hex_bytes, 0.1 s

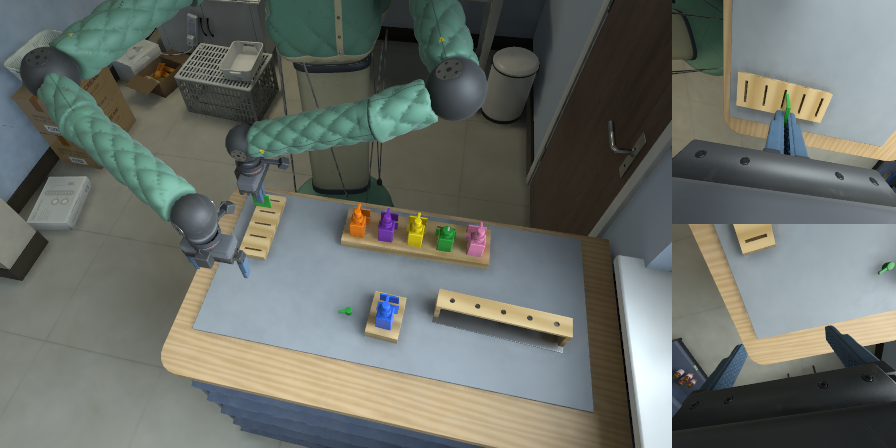R -314 929 526, 0 100 0, 97 0 -23, 110. L -260 999 785, 0 100 0, -22 0 -98, 4. Base. Camera 1159, -4 82 57, 100 5 0

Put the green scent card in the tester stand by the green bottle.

80080080080080080000A9067DD7507F77FE802FFF800800800
